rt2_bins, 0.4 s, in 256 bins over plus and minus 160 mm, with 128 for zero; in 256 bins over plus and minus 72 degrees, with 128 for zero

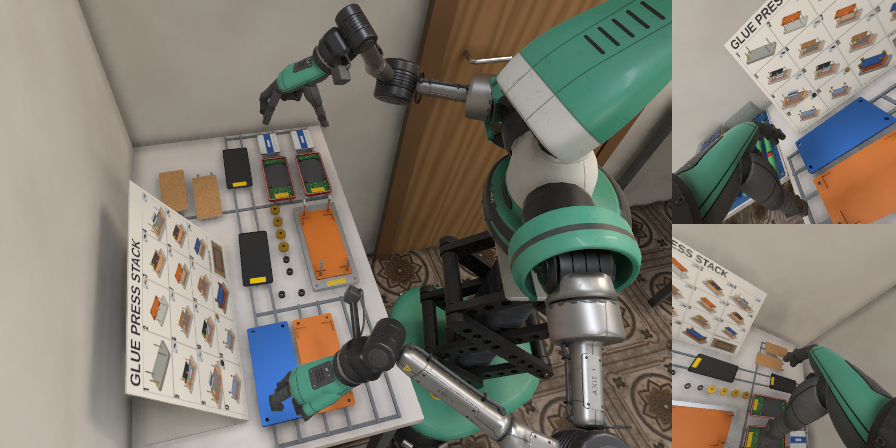R 555 -82 332, 0 0 -100, 100 0 0, 96, tips 15 -12 123, 24 105 124, 6 106 125, -10 40 66, -21 39 60. L 476 394 121, 0 0 -100, -95 -30 0, 93, tips 16 7 124, 23 -101 125, 6 -101 125, -10 -40 66, -22 -39 60. Base. Camera 465 667 948, -1 -62 -78, -100 -6 6

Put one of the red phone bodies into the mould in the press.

0 125 109 96 128 128 133 13 128 133 129 128 122 129 128 124 128 128 128 128 128 128 128 128 128 128 128 128 128 8 128 128 128 128 128 128 128 128 128 128 128 128 128 128 128 128 128 128
